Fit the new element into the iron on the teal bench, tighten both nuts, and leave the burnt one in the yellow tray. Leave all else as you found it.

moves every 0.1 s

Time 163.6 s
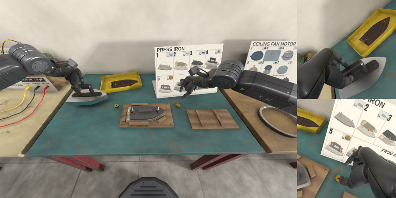C547 R546588344470595500499500600019t515523625i515571625m506543574r490541566l479539559e621549269 L412581354500600500503500400011t515471624i515435626m507456563r490459556l478459551e371540262 E500537

L523466493
L536472490500500502500e509484512
L545482488500500501500e512485516
L549493486e514488518
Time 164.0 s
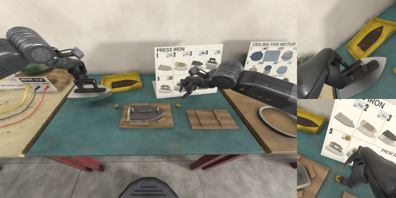C546 R546589345470595500499500600019t515523625i515571625m506543574r490541566l479539559e621549269 L425571351497600501503501400012t515471624i515435626m507455563r490458556l478458551e374534267 E500537

L550498486e515491520
R500499499 L550498486e518490521
L550498486e520490523
L549497486e524489524
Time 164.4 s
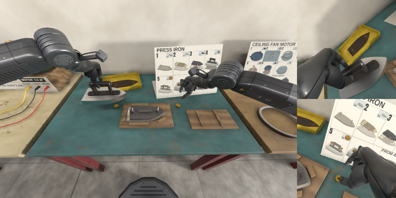C546 R546589345470595500499500600019t515523625i515571625m506543574r490541566l479539559e621549269 L445571345497600501503501400012t515471624i515435626m507455563r490458556l478458551e381531275 E500537

L550498486499501500500e526489525
L550499486e528490525
L549498485e531489524
L549499485e534490524
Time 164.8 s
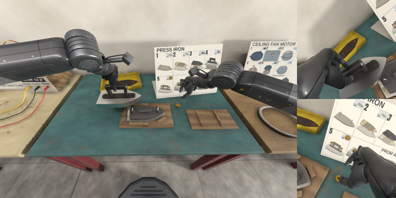C547 R546589344470595500499500600019t515523625i515571625m506543574r490541566l479539559e621549269 L465571339497600500502500400012t515471624i515435626m507455563r490458556l478458551e393526285 E500537

L549498486e536490523
L549498486e538489521
L549497486e542488519
L543500487
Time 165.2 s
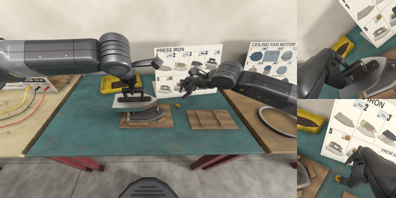C546 R546589345470595500499500600019t515523625i515571625m506543574r490541566l479539559e621549269 L485571333497600500502500400012t515471624i515435626m507455563r490458556l478458551e409522293 E500537

L534504490
L521508494
L510513496
L502515498
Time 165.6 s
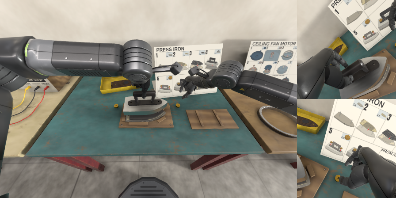C547 R545589344470595500499500600019t515523625i515571625m506543574r490541566l479539559e621549269 L495574330497600500502500400012t515471624i515435626m507455563r490458556l478458551e418522297 E500537

L500515498
L499511499
hold
L499500499
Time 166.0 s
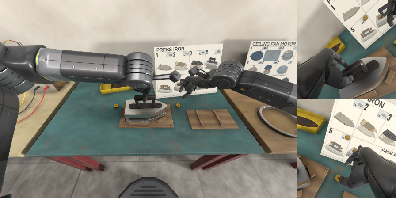C547 R545589344470595500499500600019t515523625i515571625m506543574r490541566l479539559e621549269 L496580330497600499502500400012t515471624i515435626m507455563r490458556l478458551e418524298 E500537

hold
hold
hold
hold
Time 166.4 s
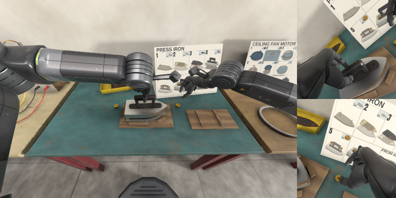C547 R545589344470595500499500600019t515523625i515571625m506543574r490541566l479539559e621549269 L496580330497600500502500400012t515471624i515435626m507455563r490458556l478458551e418525298 E500537

L498498499
hold
hold
hold
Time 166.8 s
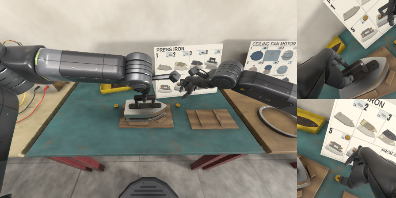C547 R545589344470595500499500600019t515523625i515571625m506543574r490541566l479539559e621549269 L496580330497600500502500400012t515471624i515435626m507455563r490458556l478458551e418525298 E500537

L499501498501501500500
L499503498
L499503498
hold
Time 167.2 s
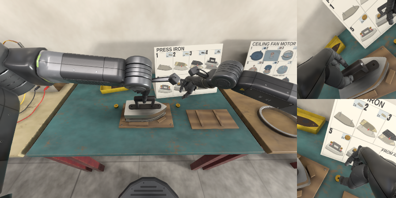C547 R545589344470595500499500600019t515523625i515571625m506543574r490541566l479539559e621549269 L495581330497600500501500400012t515471624i515435626m507455563r490458556l478458551e418525298 E500537

hold
hold
L499500499
L499502499
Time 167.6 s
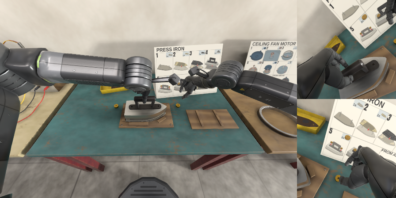C547 R545589344470595500499500600019t515523625i515571625m506543574r490541566l479539559e621549269 L496582330497600500501500400012t515471624i515435626m507455563r490458556l478458551e418525298 E500537

L499503499
L499502499
L499501499
hold
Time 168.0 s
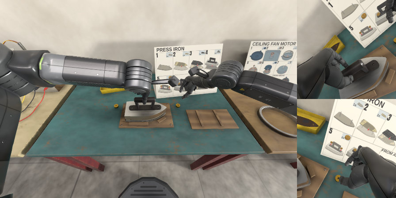C547 R545589344470595500499500600019t515523625i515571625m506543574r490541566l479539559e621549269 L495583330497600500501500400012t515471624i515435626m507455563r490458556l478458551e418526299 E500537

hold
hold
L499503499501500500500
L499508499e499503501
L499509498e499503501
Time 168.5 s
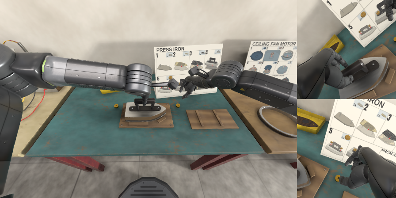C547 R545589344470595500499500600019t515523625i515571625m506543574r490541566l479539559e621549269 L495586330497600501501501400012t515471624i515435626m507455563r490458556l478458551e418527299 E500537

L499507499500500499500t501489497i502511496r500499500e501503501
Lt500496499i500504499
L499500499t500501500i500499500r500501500
Lt500501500i500499500r500501500
